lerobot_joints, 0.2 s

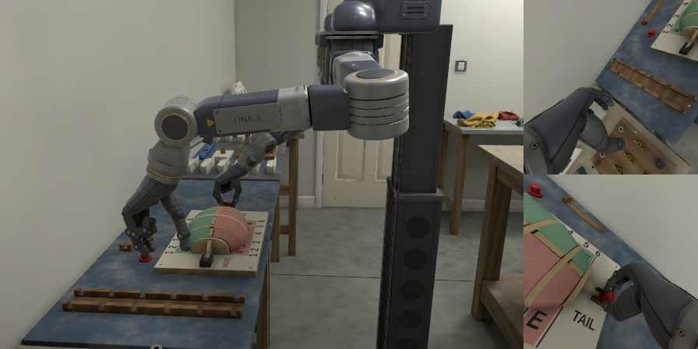R joints 86 50 -127 102 7 -45 57, 413 -239 34, 2 0 -100, 100 0 2, 13, tips 14 29 124, 24 56 124, 6 58 124, -10 43 56, -22 41 51. L joints 89 82 -96 87 91 -63 -23, 411 459 202, -24 8 -97, -91 33 26, 66, tips 15 -6 124, 24 -87 126, 6 -88 125, -10 -40 66, -21 -39 60. Torso joints 740. Base. Camera 171 1220 553, 8 -96 -27, -100 -9 -1
{"right_j1.pos": 86.1, "right_j2.pos": 50.0, "right_j3.pos": -127.3, "right_j4.pos": 102.3, "right_j5.pos": 7.2, "right_j6.pos": -45.1, "right_j7.pos": 57.0, "right_grip.pos": 14, "right_thumb_x.pos": 13.6, "right_thumb_y.pos": 29.2, "right_thumb_z.pos": 123.8, "right_index_x.pos": 23.8, "right_index_y.pos": 56.4, "right_index_z.pos": 123.7, "right_middle_x.pos": 5.8, "right_middle_y.pos": 58.5, "right_middle_z.pos": 123.8, "right_ring_x.pos": -10.0, "right_ring_y.pos": 43.1, "right_ring_z.pos": 55.8, "right_little_x.pos": -21.8, "right_little_y.pos": 41.4, "right_little_z.pos": 50.7, "left_j1.pos": 88.7, "left_j2.pos": 81.8, "left_j3.pos": -96.0, "left_j4.pos": 87.1, "left_j5.pos": 91.0, "left_j6.pos": -63.4, "left_j7.pos": -23.5, "left_grip.pos": 69, "left_thumb_x.pos": 15.1, "left_thumb_y.pos": -6.1, "left_thumb_z.pos": 124.4, "left_index_x.pos": 23.6, "left_index_y.pos": -87.1, "left_index_z.pos": 125.7, "left_middle_x.pos": 6.2, "left_middle_y.pos": -87.7, "left_middle_z.pos": 125.0, "left_ring_x.pos": -9.9, "left_ring_y.pos": -39.9, "left_ring_z.pos": 65.8, "left_little_x.pos": -21.4, "left_little_y.pos": -39.3, "left_little_z.pos": 59.9, "t1.pos": 739.5, "forward.pos": 0.0, "left.pos": 0.0, "turn_left.pos": 0.0}

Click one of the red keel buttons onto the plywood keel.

{"right_j1.pos": 85.5, "right_j2.pos": 49.0, "right_j3.pos": -127.9, "right_j4.pos": 99.8, "right_j5.pos": 7.0, "right_j6.pos": -44.1, "right_j7.pos": 57.0, "right_grip.pos": 0, "right_thumb_x.pos": 18.0, "right_thumb_y.pos": 56.1, "right_thumb_z.pos": 114.0, "right_index_x.pos": 21.5, "right_index_y.pos": 46.6, "right_index_z.pos": 119.9, "right_middle_x.pos": 5.2, "right_middle_y.pos": 47.1, "right_middle_z.pos": 118.8, "right_ring_x.pos": -10.3, "right_ring_y.pos": 42.5, "right_ring_z.pos": 56.1, "right_little_x.pos": -21.4, "right_little_y.pos": 41.4, "right_little_z.pos": 50.7, "left_j1.pos": 88.3, "left_j2.pos": 82.0, "left_j3.pos": -95.8, "left_j4.pos": 86.9, "left_j5.pos": 91.1, "left_j6.pos": -63.6, "left_j7.pos": -23.3, "left_grip.pos": 69, "left_thumb_x.pos": 15.3, "left_thumb_y.pos": -6.0, "left_thumb_z.pos": 124.4, "left_index_x.pos": 23.6, "left_index_y.pos": -87.1, "left_index_z.pos": 125.6, "left_middle_x.pos": 6.2, "left_middle_y.pos": -87.2, "left_middle_z.pos": 125.0, "left_ring_x.pos": -9.9, "left_ring_y.pos": -40.0, "left_ring_z.pos": 65.9, "left_little_x.pos": -21.3, "left_little_y.pos": -39.3, "left_little_z.pos": 59.4, "t1.pos": 738.2, "forward.pos": 0.0, "left.pos": 0.2, "turn_left.pos": 0.0}
